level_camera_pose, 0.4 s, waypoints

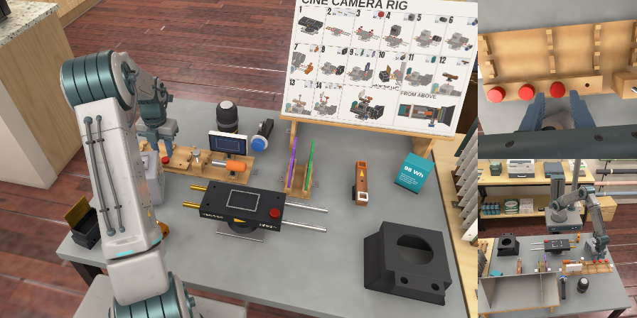R -251 731 768, 0 100 0, 97 0 -23, 33. Base. Camera 795, -2 71 71, 100 2 0
R437683442500600500597500477033 B500500500

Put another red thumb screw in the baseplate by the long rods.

R437690442500600501597500477033
